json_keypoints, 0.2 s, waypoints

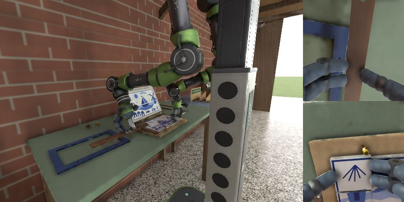R 243 -156 22, -1 0 -100, -1 100 0, 42, tips 0 -30 129, 12 29 131, -12 29 131. L 276 289 77, 12 4 -99, -99 0 -12, 15, tips 0 17 129, 12 -15 131, -12 -16 131. Base. Camera -235 656 358, 65 -73 -21, -75 -66 -3
{"right": {"points": [244.5, -155.6, 141.7, 243.6, -186.9, 21.7, 243.1, -124.6, 21.7], "thumb": [0.0, -30.1, 128.7], "index": [11.5, 29.4, 130.7], "middle": [-11.5, 29.2, 130.5]}, "left": {"points": [261.7, 283.5, 195.6, 259.0, 288.7, 74.5, 293.7, 288.9, 78.7], "thumb": [0.0, 16.6, 128.8], "index": [11.5, -15.4, 130.6], "middle": [-11.5, -15.5, 130.8]}, "base": [0.0, 0.0, 0.000]}

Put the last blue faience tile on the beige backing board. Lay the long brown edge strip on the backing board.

{"right": {"points": [245.0, -154.7, 141.3, 244.2, -188.3, 21.3, 243.6, -121.3, 21.3], "thumb": [0.0, -31.7, 128.6], "index": [11.5, 32.6, 130.6], "middle": [-11.5, 32.5, 130.5]}, "left": {"points": [261.8, 283.6, 195.7, 266.3, 288.8, 75.5, 286.5, 288.9, 77.9], "thumb": [0.0, -4.4, 113.8], "index": [11.5, 1.1, 121.2], "middle": [-11.5, 1.5, 120.8]}, "base": [0.1, 0.0, 0.000]}
